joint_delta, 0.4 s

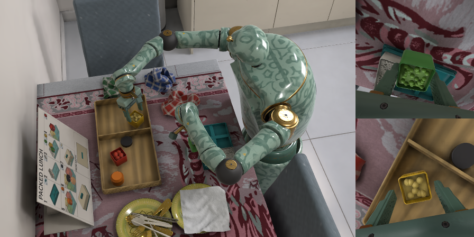R joints 109 21 -91 63 -113 108 -122, 648 -126 68, -11 15 -98, 78 63 1, 70. L joints 115 36 -90 117 144 -112 123, 435 117 102, -20 -1 -98, 7 -100 0, 54. Torso joints 147. Base. Camera 768 1131 1629, -15 -60 -79, -97 26 -1

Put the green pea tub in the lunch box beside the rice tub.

R488499500498498488504500 L505482504643491549556495 B500500500
